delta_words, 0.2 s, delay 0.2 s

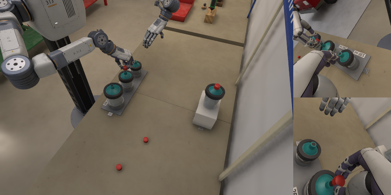R -119 651 737, 0 100 0, 96 0 29, 17, tips 15 30 124, 24 60 126, 7 62 125, -10 42 56, -22 42 51. L 38 638 947, 0 100 0, 80 0 60, 96, tips 15 20 118, 21 -114 120, 4 -115 121, -12 -115 117, -28 -112 97. Base. Camera 1731, 0 78 63, 100 1 0

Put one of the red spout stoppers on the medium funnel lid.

R left 3 down 8 away 2 close 15t503521493i498488496m500490496r500500500l501499500 L right 0 close 1t500500500i500500500m500500500r500500500l500500501 B500500500
